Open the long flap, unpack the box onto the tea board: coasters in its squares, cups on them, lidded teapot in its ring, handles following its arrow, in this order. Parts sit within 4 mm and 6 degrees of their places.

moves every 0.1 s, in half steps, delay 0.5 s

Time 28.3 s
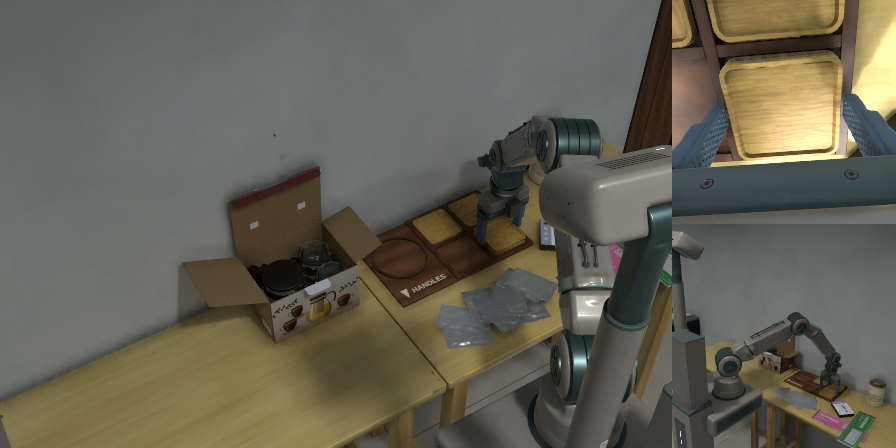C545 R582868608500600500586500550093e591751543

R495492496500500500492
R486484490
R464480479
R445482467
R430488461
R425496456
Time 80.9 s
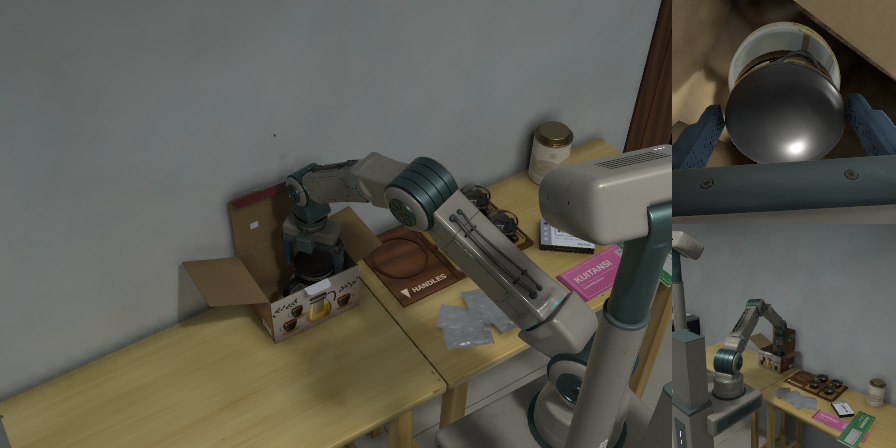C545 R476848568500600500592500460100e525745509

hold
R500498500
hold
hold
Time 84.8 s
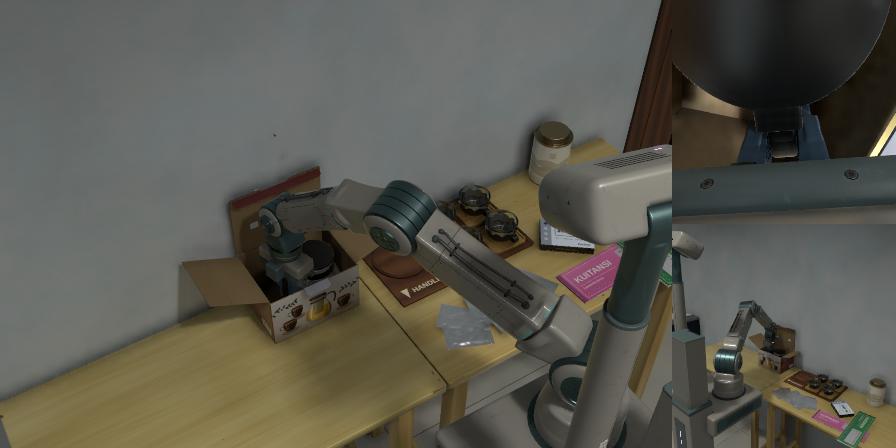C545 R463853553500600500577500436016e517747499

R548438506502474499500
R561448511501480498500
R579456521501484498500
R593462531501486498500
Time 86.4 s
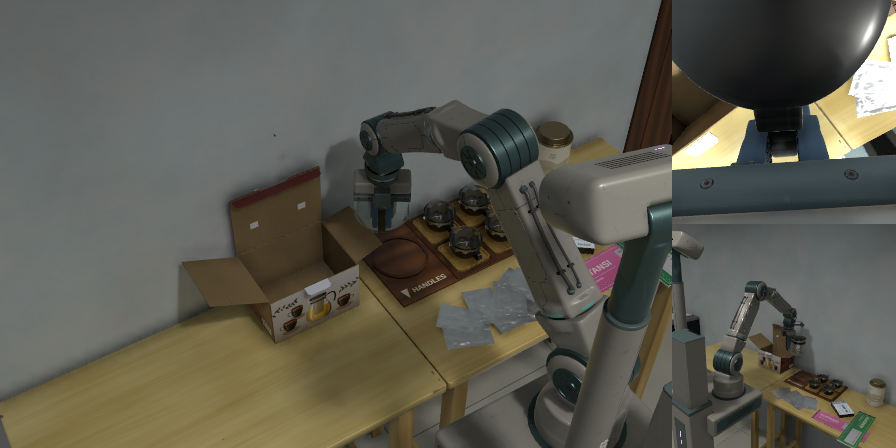C545 R515819568500600500600500496016e552716502

R526574510501462498500
R519570507502468501500
R509562505502480501500
R505550504502490501500
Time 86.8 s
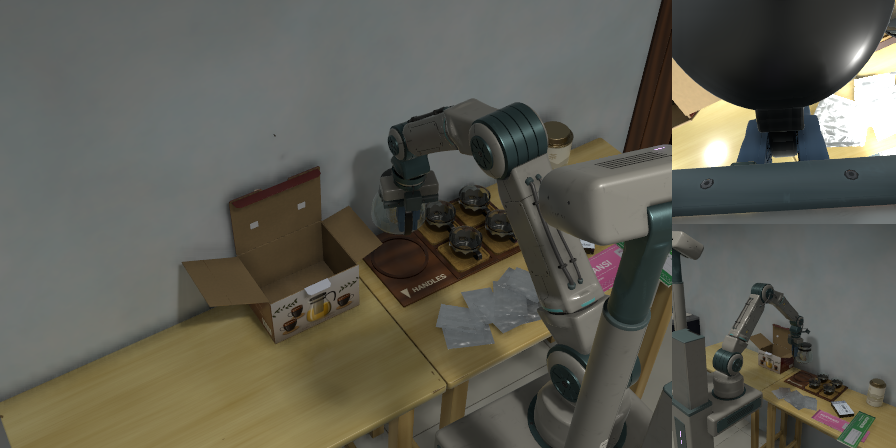C545 R528831575500600500597500523016e557720512

R500536500
R500522500
hold
R500500500
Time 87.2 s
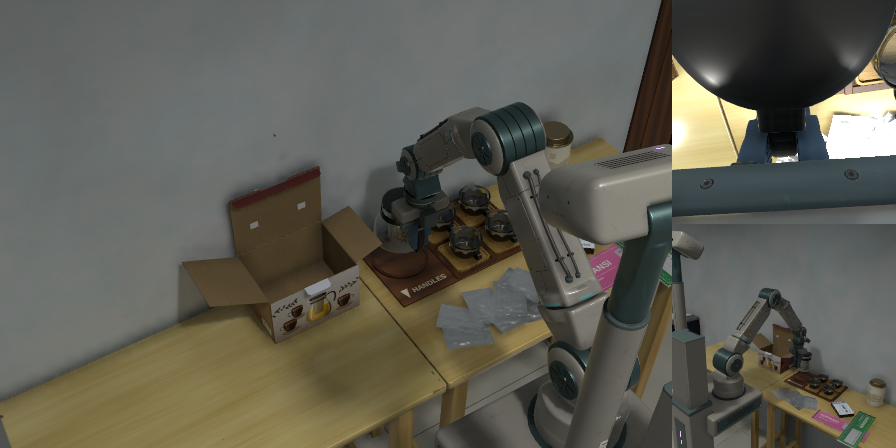C545 R533847577500600500588500548016e558727520

hold
hold
hold
R500504500501500502500
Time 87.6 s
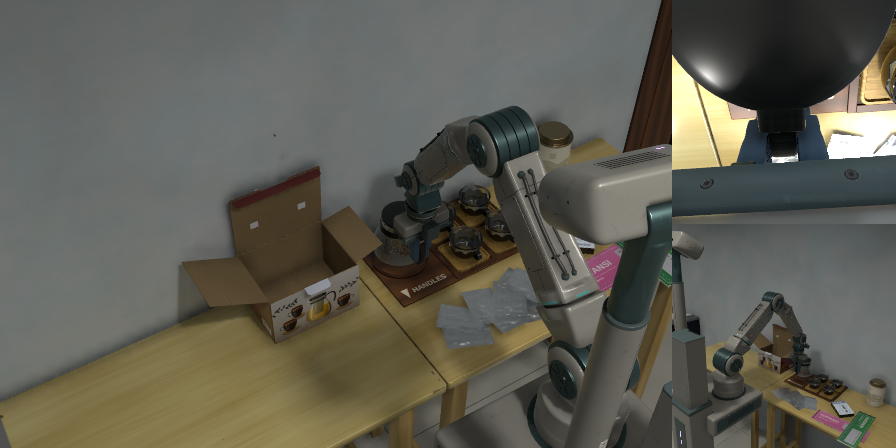C545 R534854577500600500587500550016e557730522

R500512500
R502516501
R500514500
R500510500
R500508500
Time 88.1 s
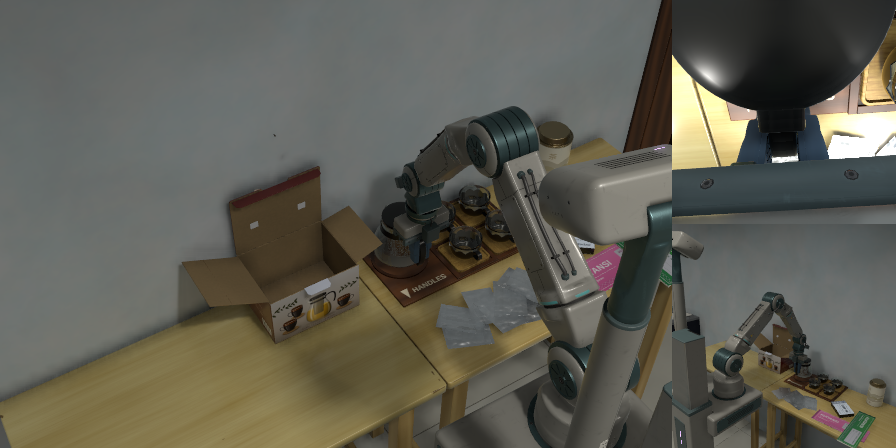C545 R534854577500600500587500550016e557730522

R500506500
R500504500500500500518
hold
hold
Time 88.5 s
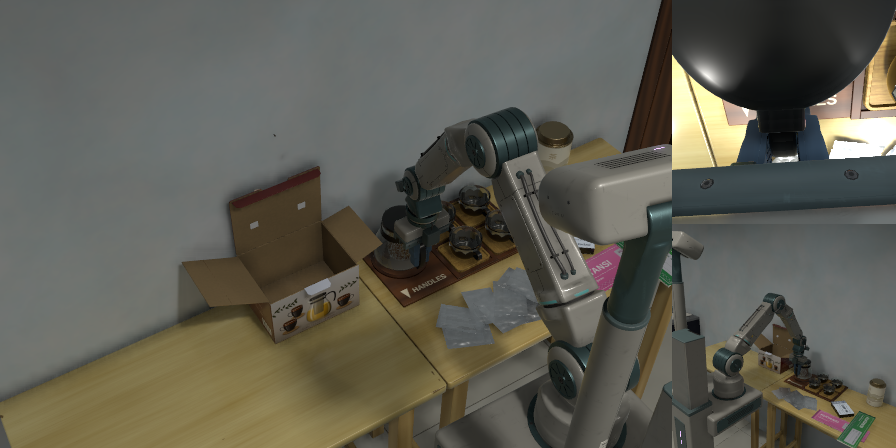C545 R534857577500600500587500550016e557732524

hold
hold
hold
R504490495
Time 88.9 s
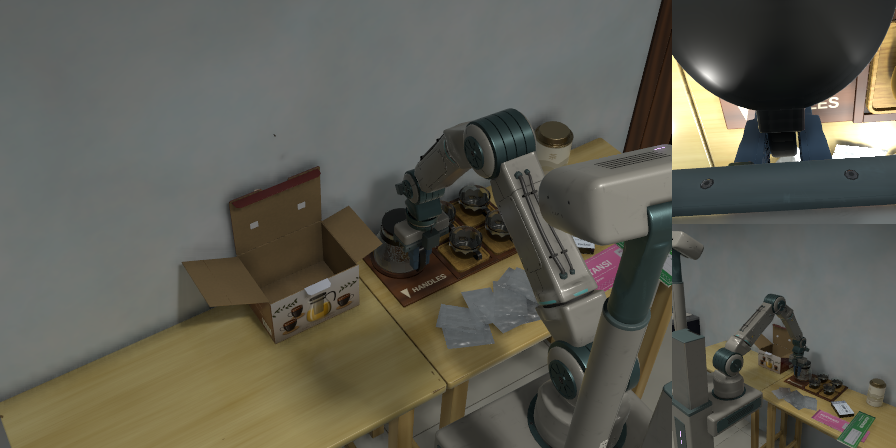C545 R534859577500600500587500550034e556733525

R507478490
R511466484
R515456485500500500540
R523444492498500499540
R530432504496500499540
R543418519495500496536
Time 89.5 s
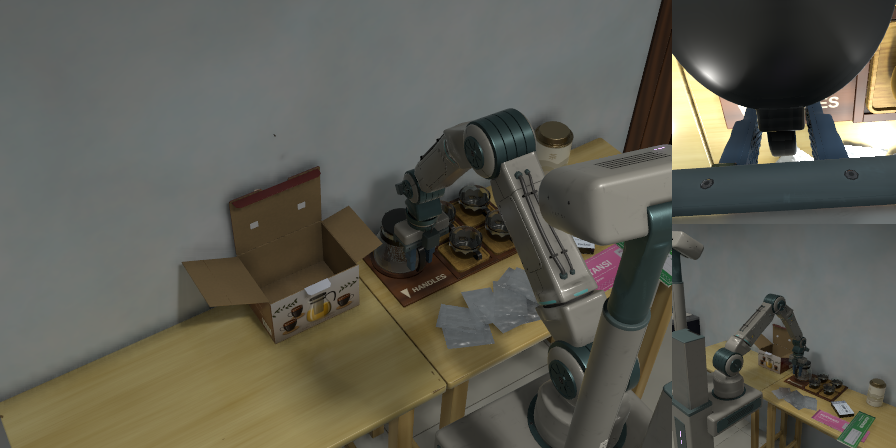C545 R534857576500600500587500550034e557731523

R554408530493500496500
R562404539491500495500
R563408541492500493500
R557416541492500493500
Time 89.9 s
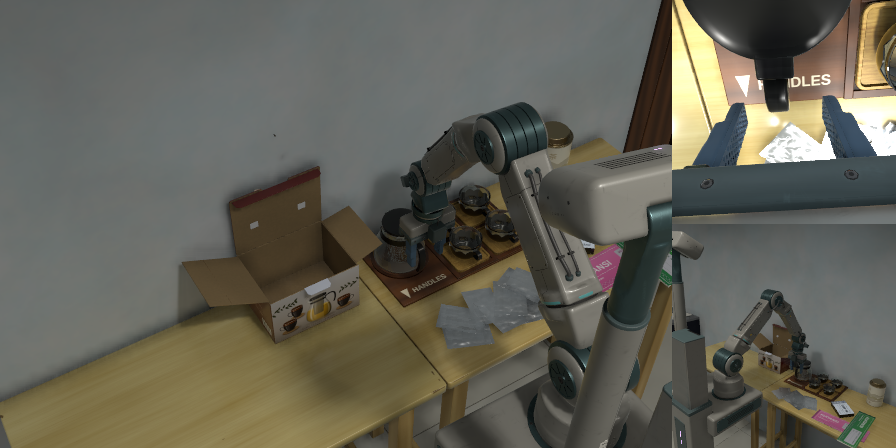C545 R538847574500600499587500550085e562724518

R550428535493500496500
R542444529495500496500
R531456522495500496500
R520470516
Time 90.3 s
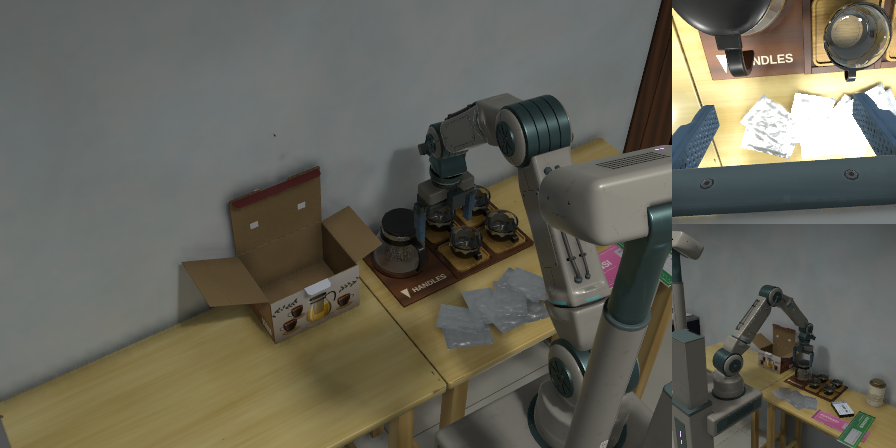C545 R549828580502600494587501550109e570718515

R512484510
R507494504
R502498501
hold
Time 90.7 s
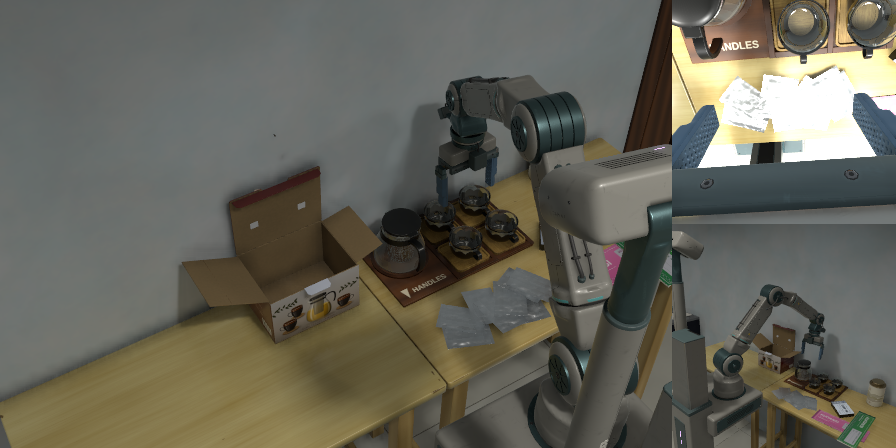C545 R559814587505599490587500550109e573718516

hold
hold
hold
hold
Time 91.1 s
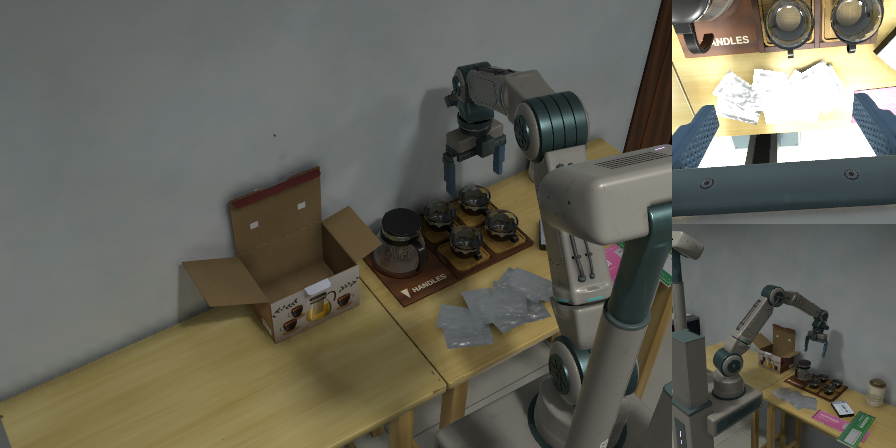C545 R562811589506599489587500550109e574718516

hold
hold
hold
hold
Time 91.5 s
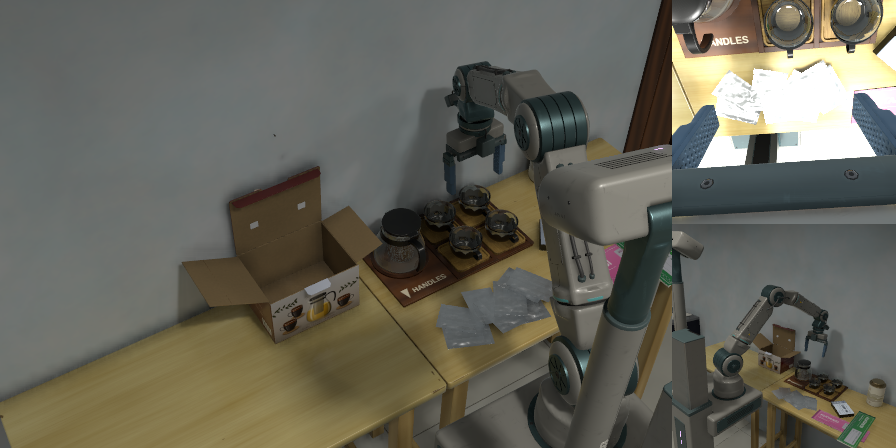C545 R561811589506599489587500550109e574718516

hold
hold
hold
hold
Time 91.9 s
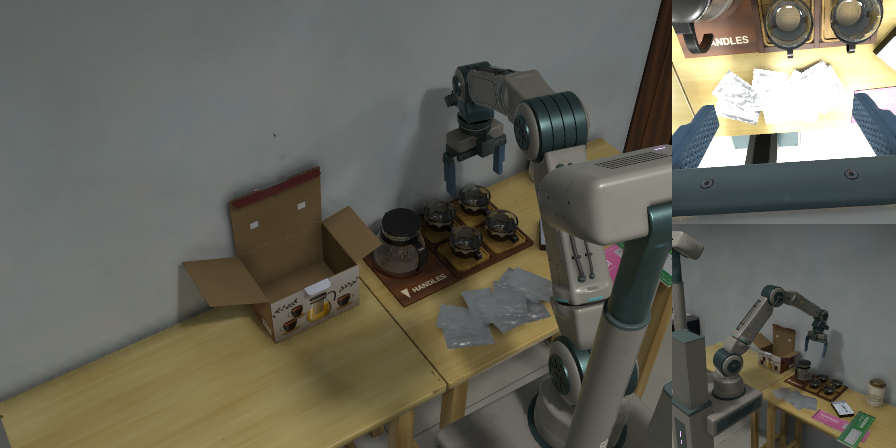C545 R561811589506599489587500550109e574718516

done
